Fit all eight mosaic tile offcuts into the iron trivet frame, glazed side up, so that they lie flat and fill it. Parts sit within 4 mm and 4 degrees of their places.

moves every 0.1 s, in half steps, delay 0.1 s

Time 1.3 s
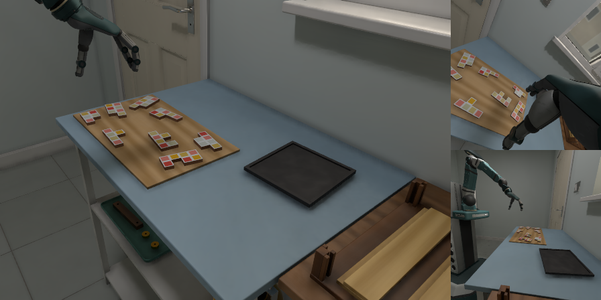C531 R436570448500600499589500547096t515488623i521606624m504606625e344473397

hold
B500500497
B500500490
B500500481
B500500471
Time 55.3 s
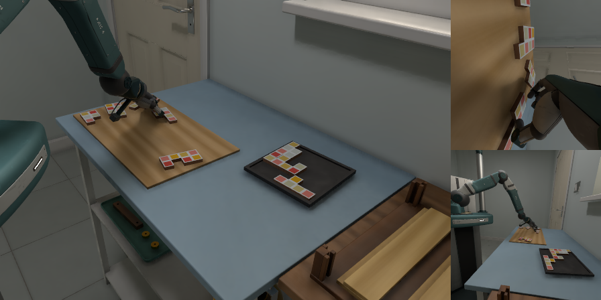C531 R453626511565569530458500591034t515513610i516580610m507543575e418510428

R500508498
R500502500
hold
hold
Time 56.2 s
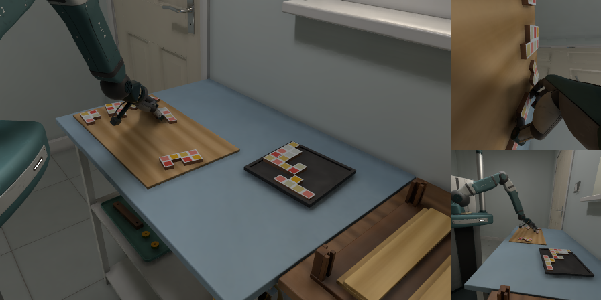C531 R453627511565570530459500591029t516516607i516577608m507543575e419511428

R500500500500502502500t500504500i500496499m500500497
R500500502495508514500t500505500i500494499m500500497
R502498504488518529500m500500497
R504498504487528539500t501506498i501494498m500500497
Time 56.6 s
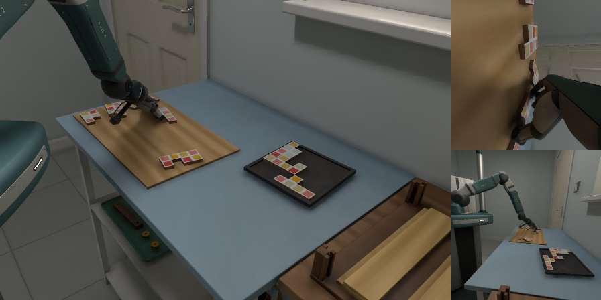C531 R453628511561575525463500593028t516517608i516577608m507543572e419511428

R504500506489534543500m500500497
R507500507491538543500m500500497
R506498505493542543500m500500497
R506498503497540536500
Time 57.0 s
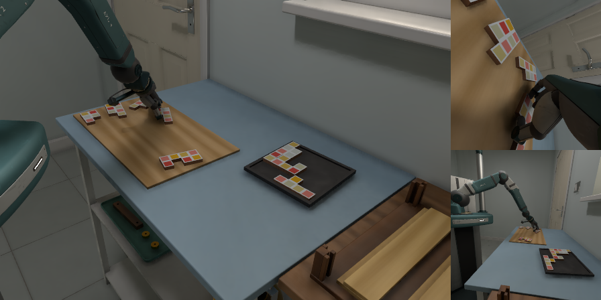C531 R453628511538592504489500599028t516517607i516577607m507544568e420511428

R504500504500532528500t500505499m500500497
R502500504501518516500
hold
Rm500501498
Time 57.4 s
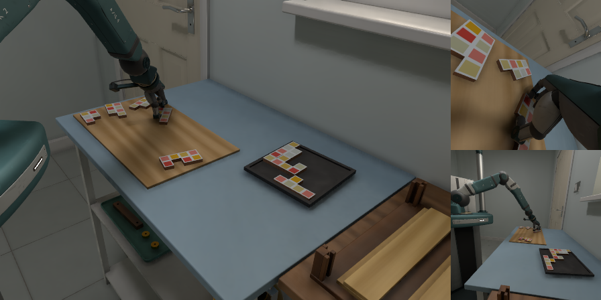C531 R453628512522598498509500600028t516517607i516577607m507544565e421512428

R500500498500500500500
Rt500504499i501496499
R500500500500496496500t500501500i500499500m500499501
R498500502499490492500t500499500i500501500
Rt499497501i499502502
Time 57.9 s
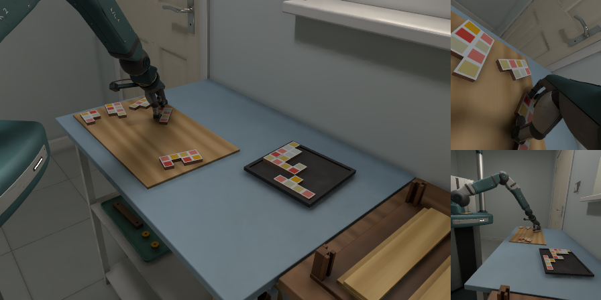C531 R454628512523597498507500600029t516517607i516577608m507544564e421512428

Rt500498501
hold
hold
R498500500500498498500t500504498i501496498m500500510
R498502500
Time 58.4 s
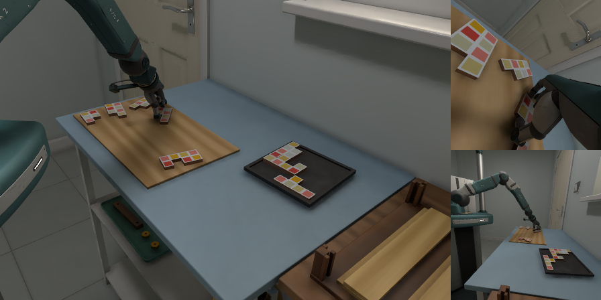C531 R453628512525597499505500600031t516515608i515579609m507543564e421512428

R498502500500498498500t500503499
Rt499501501i500498500m500501502
R500494500500500500500t500505500i501494499m500500497
R502486498t500510499i501490498
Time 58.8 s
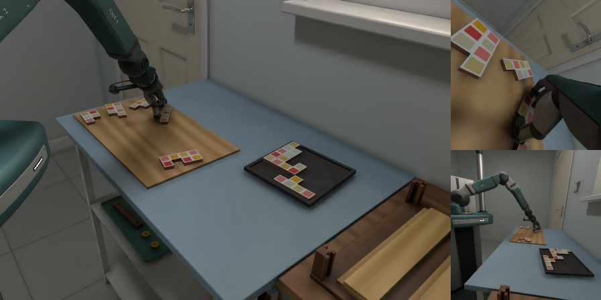C531 R453628512526597499503500600029t516517607i516577608m507544574e421512428

R515474489500504500500m500500497
R534466475500508500500t501512496i501489496m500500497
R559468459500512500500m500500497
R578474447500516500500m500500497
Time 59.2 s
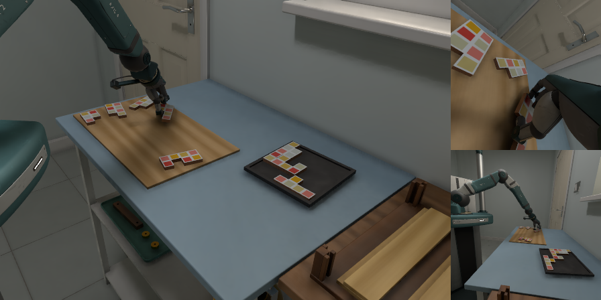C531 R458623509526597498507500600027t516518607i516577608m507544570e423507423

R587480441500518500500i502488496m500500497
R591486438500518500500
R591488438500518498500i502488496m500500497
R591492438498518500500
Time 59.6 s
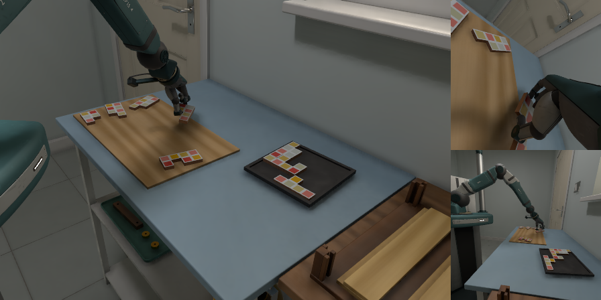C531 R475619498526597495519500598027t517519607i516577608m507544566e429504418

R593494438498518500500
R593494438500518498500m500501498
R591494438500518498500
R591496438500518500500
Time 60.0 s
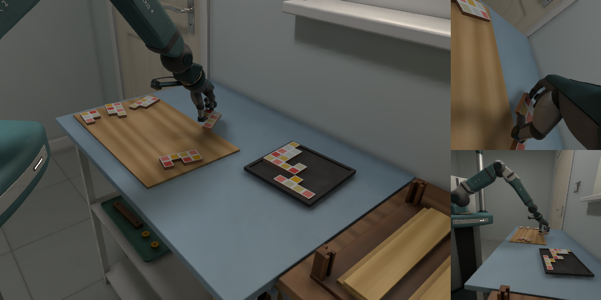C531 R497618483525596491534500594027t517519607i516577608m507544564e438504411

R591498438500518500500
R591498436500518498500
R591498436500518498500
R591500436500518500500
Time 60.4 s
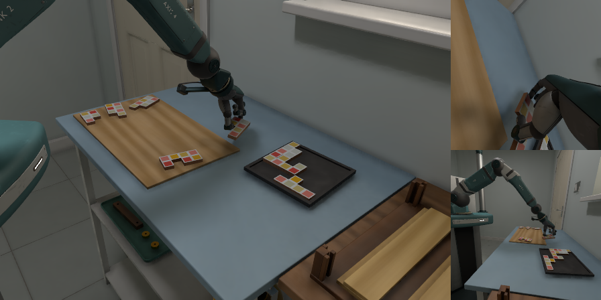C531 R516617471524596488547500588027t517519607i516577608m507545563e447506406

R591502438500516500500
R591502438500516498500
R591504436500516498500
R591504436500514498500
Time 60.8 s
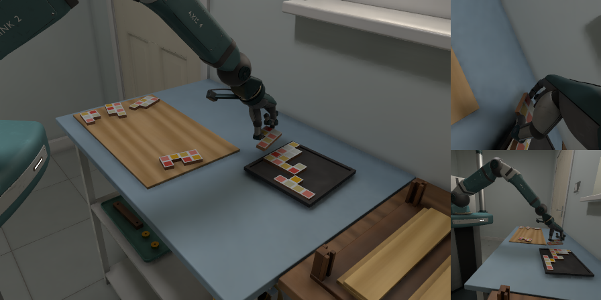C531 R536618458522596484558500581027t517519607i516577608m507545563e455512400

R589506439500514498500
R589508439500514500500
R589510439500514500500
R585512439500514498500
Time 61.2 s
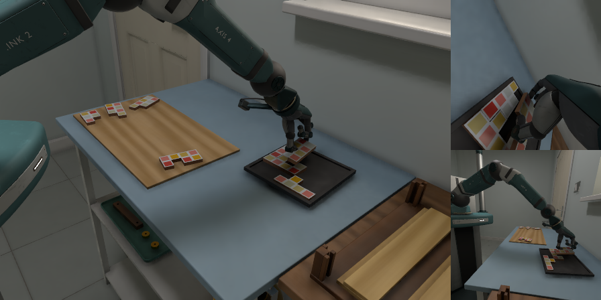C531 R556620445520596481567501574027t517519607i516577608m507545563e464521395

R566516452500510498500
R545518466500506498500
R523512482
R507502493
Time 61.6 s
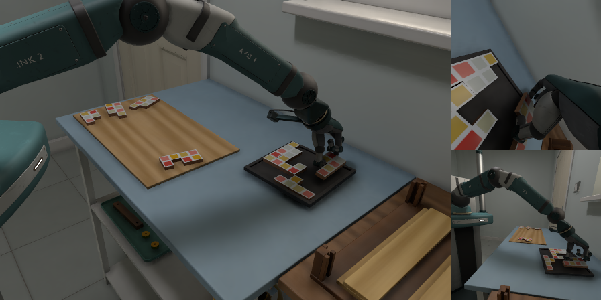C531 R569623436519596480572500569027t517519607i516577608m507545563e469530392

hold
hold
R500500498502504502500
R502500496502506502500
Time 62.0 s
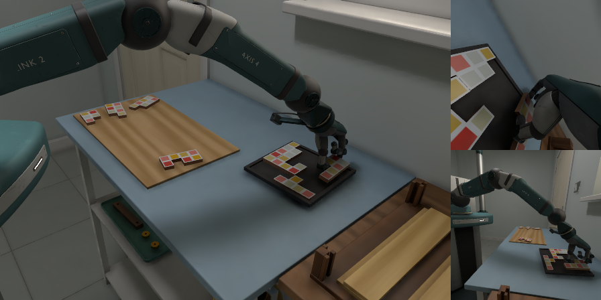C531 R569623435519596480572500569027t517519607i516577608m507545563e469530392

R502502496
R500508498
R500510500500500500500
R502510500
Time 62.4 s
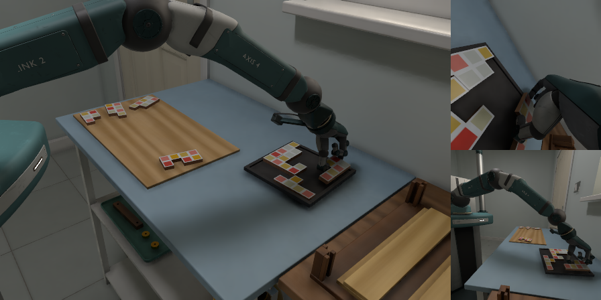C531 R569624435518596481574500568027t517519607i516577608m507545563e470531392

R504508500
R506506500
R504504500
hold
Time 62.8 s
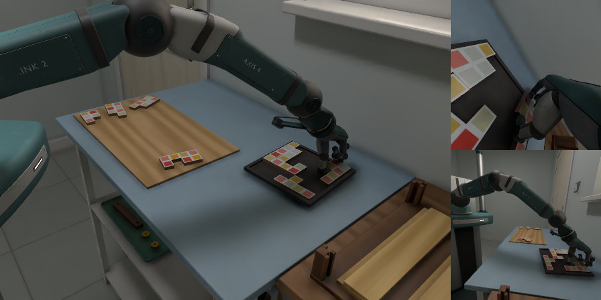C531 R570626435518596481574500568027t517519607i516577608m507545563e470533392

hold
Rt500505499i501494499
Rt499500500i500499500
Rt500498500i500502500
Rt500498501i500503501
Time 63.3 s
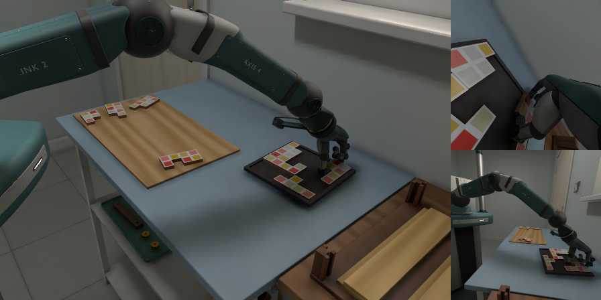C531 R570626435518596481574500568029t516517607i516577608m507545563e470533392

hold
hold
R502500498i500501501
R502498498i499501502
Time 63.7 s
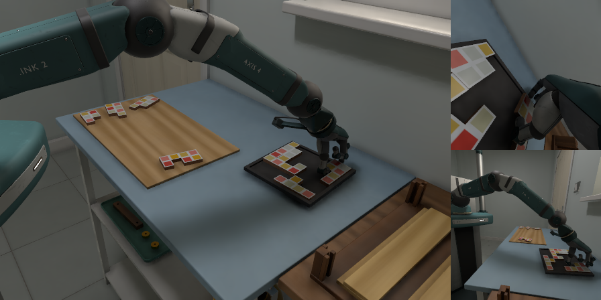C531 R570626435518596481574500568031t517516608i516579608m507545563e470533392

R500490498i499502502
R500478500
R500476500t499499500i500500499m500499504
Ri500499499m500499507
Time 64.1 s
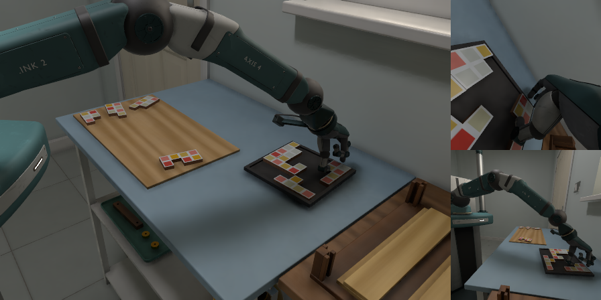C531 R570623435518596481574500568032t517516608i515581610m507545563e470531392

Rm500498507
Ri500499499m500500506
Rm500500505
R488488501502502502500t500498502i500501502
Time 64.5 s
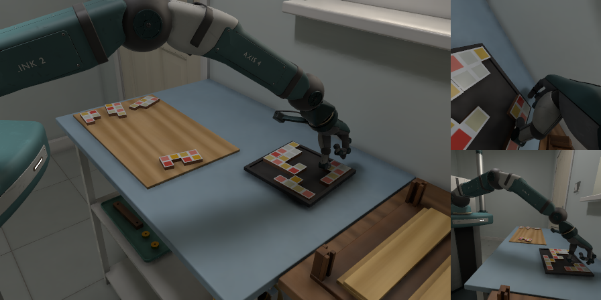C531 R570622435518596480574500568031t516515608i515580609m507543570e470531392

R464472503504504504500
R432466506509508507500
R404472510511512511500
R391480513513514511500
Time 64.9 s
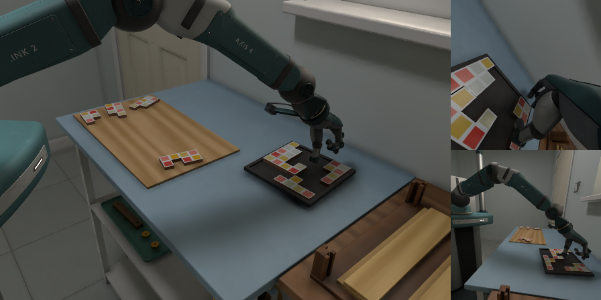C531 R562618436515597483576499565034t516513610i515581611m507543574e466521392

R385488511515514511500
R383494512515514513500
R383498514515514513500
R383500516515514513500
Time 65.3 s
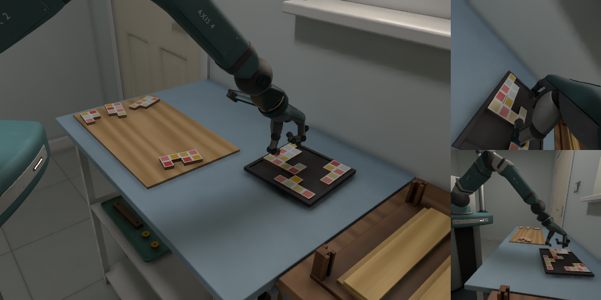C531 R534614438505600495583499556034t516513610i515581611m507543574e451501391

R383504514515512513500
R381508514515512511500
R381512514517510511500
R383516514517510511500
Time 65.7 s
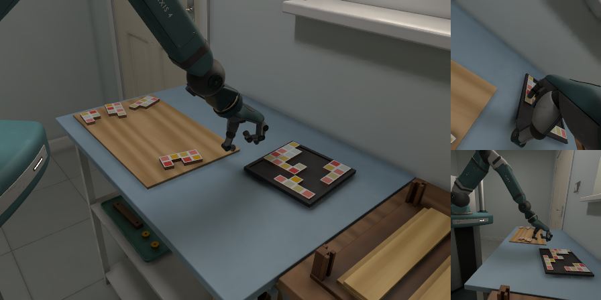C531 R508615441498600507588499548034t516513610i515581611m507543574e441492392

R385522515515508511500
R401530514513504509500
R431536510510502505500
R460530507506502503500
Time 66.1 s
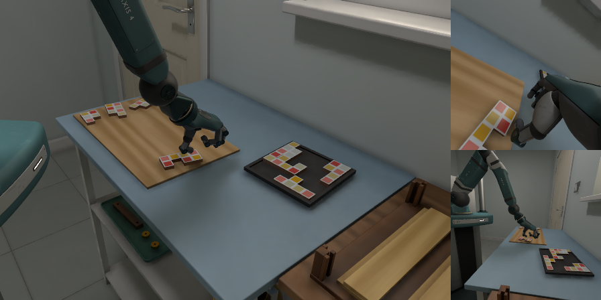C531 R486621443492598518590499543034t516513610i515581611m507543574e437491395

R482514505
hold
hold
R500500500
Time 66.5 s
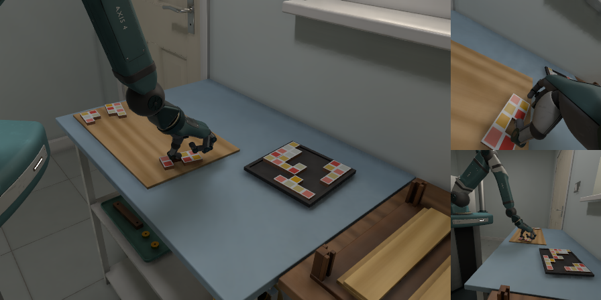C531 R482624444491598519591500542034t516513610i515581611m507543574e437492396

R500504500
R500510500
R500516502
R500520502
R498514500
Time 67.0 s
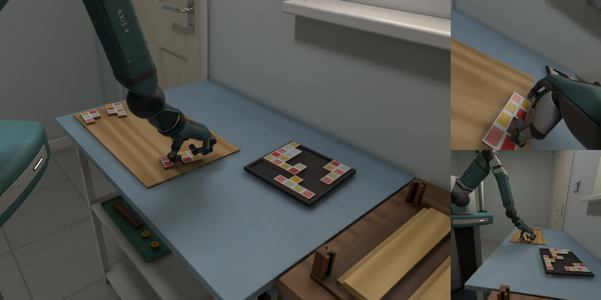C531 R482626444491598519590500543034t516513610i515581611m507543574e439494398

R498506498
hold
Rt499500500
hold
Rt500505497i501495497
R500502498
